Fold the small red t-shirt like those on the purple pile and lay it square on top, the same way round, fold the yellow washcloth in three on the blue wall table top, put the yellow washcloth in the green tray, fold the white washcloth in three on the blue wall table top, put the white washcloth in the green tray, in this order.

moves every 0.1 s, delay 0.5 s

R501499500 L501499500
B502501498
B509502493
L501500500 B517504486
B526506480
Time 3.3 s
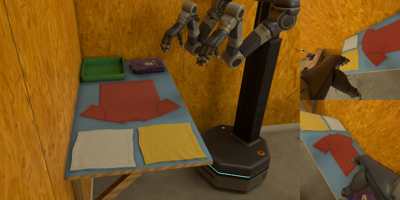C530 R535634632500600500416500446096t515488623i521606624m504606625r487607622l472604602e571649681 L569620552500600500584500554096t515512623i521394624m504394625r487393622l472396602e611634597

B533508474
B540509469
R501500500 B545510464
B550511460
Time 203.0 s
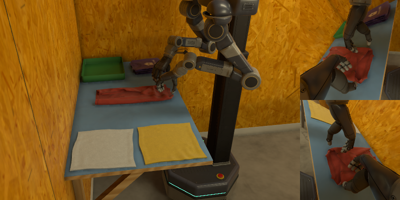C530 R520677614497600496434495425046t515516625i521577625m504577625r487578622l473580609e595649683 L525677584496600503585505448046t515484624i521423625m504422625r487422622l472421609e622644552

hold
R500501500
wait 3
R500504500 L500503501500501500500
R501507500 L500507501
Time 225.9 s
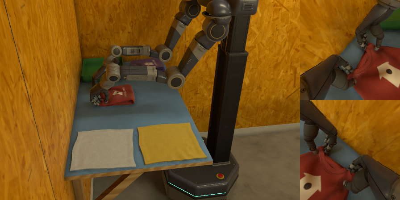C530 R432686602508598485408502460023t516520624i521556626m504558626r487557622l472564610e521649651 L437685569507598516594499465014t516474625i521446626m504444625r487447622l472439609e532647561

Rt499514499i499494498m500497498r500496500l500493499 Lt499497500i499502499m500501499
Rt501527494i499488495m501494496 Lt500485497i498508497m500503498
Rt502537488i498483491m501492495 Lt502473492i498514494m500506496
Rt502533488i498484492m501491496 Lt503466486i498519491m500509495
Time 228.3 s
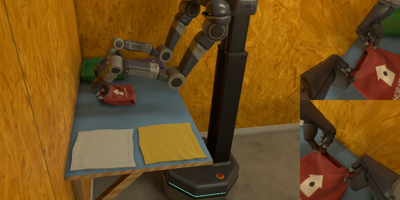C530 R435674603509598485408502460002t517529624i521547624m507545625r487547622l472549609e522649651 L441674569507598516594499465001t516468624i522451625m502453625r487453622l473451610e533647562

hold
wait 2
R504494501 L504494500
R508488501501501501500 L507488501501501500500
R511484502501502501500 L510485502502502500500
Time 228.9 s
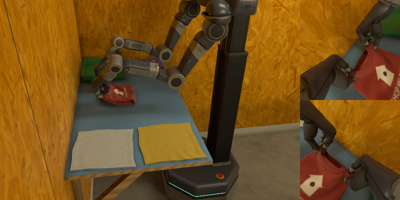C530 R435674603509598485408502460002t517529624i521547624m507545625r487547622l472549609e522649651 L440673569507598516594499465001t516468624i522451625m502453625r487453622l473451610e532647562

R512483502501502501500 L512484501
R513482502501502501500 L514483501501501501500
R515482501501502501500 L515482502502502501500
R517483502501502501500 L516482502502502501500
R518483503501502501500 L518483502502502501500
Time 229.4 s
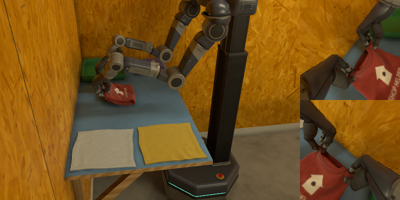C530 R438669604508599485408501462002t517529624i521547624m507545625r487547622l472549609e523650651 L443669570508598517593499464001t516468624i522451625m502453625r487453622l473451610e533647562

R520483503502502502500 L520484503502502501500
R521485503502502502500 L520485503502502501500
R521486503501502501500 L521486503502502500500
R521488503501502501500 L521487503502502500500
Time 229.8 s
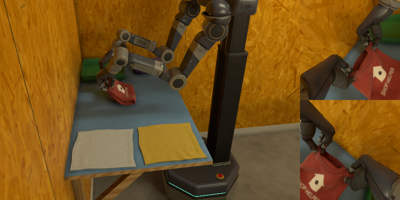C530 R444662604505599486406500465002t517529624i521547624m507545625r487547622l472549609e525651651 L449662570506598519592502462001t516468624i522451625m502453625r487453622l473451610e535649562

R520489503501502501500 L520489503502502501500
R519491502501502501500 L519491503
R517493502 L517493503501501500500
R514494502501501500500 L514495502501501500500
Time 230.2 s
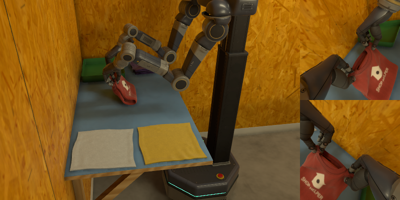C530 R454654606501599489405498469002t517529624i521547624m507545625r487547622l472549609e529653652 L459654572505597522591505459001t516468624i522450625m502453625r487453622l473451610e539651562

R508496502501501500500 L508496501501501500500
R503499501
L501500500
hold
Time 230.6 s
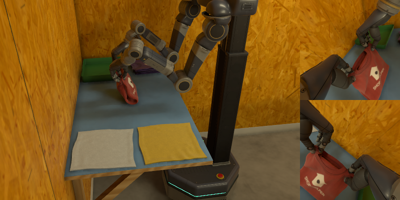C530 R461651607500599490404497471002t517529624i521547624m507545625r487547622l472549609e532654652 L466651573504597524590506458001t516467624i522450625m502453625r487453622l473451610e542653562

hold
hold
hold
hold
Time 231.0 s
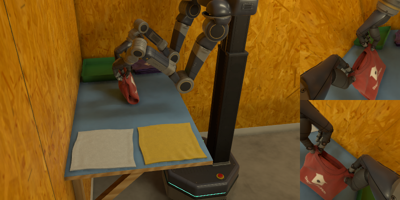C530 R462650607500600491404497472002t517529624i521547624m507545625r487547622l472549609e532655652 L467650573504597525590507457001t517467624i522450625m502453625r487453622l473451610e543653562

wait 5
R502497500e501497499 L501496500e499497501
R502490500e501491499 L501490500e499490501
R501483501e500483499 L501483501e500483500
R501477501e498479499 L501477501e498479500
R501474500e496478498 L501474500e496478500
R501475500e497479498 L501475500e497478500
R501479501e499479500 L501479500e499479500
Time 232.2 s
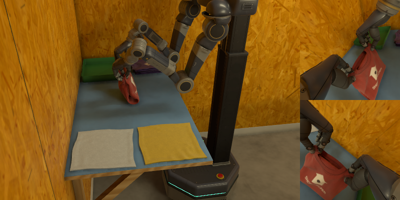C530 R463649607500600491404497472002t517529624i521547624m507545625r487547622l472549609e533653652 L468649573505597525590507457001t517467624i522450625m502453625r487453622l473451610e543651562

R501480501e500480501 L501480500e500480500
R501479500e500480500 L501479501e499480500
R501480500e500480500 L501479501e500480500
R501482501e501480501 L501481500e501480500
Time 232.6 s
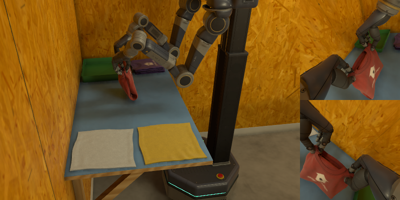C530 R463639607499600490404497472002t517529624i521547624m507545625r487547622l472549609e532643651 L468639573504597525590507457001t517467624i523450625m502453625r487453622l473451610e542642562

R501486501e504482502 L501486500e504482500
R501493500
hold
hold
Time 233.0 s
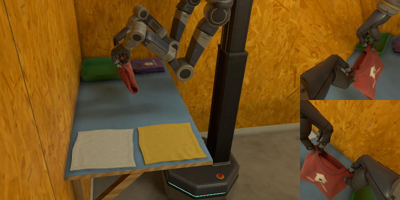C530 R463630607499600490404497472002t517529624i521547624m507545625r487547622l472549609e532634651 L468630573505597525590507457001t517467624i523450626m502453625r487453622l473451610e542633562

hold
hold
hold
B493498494
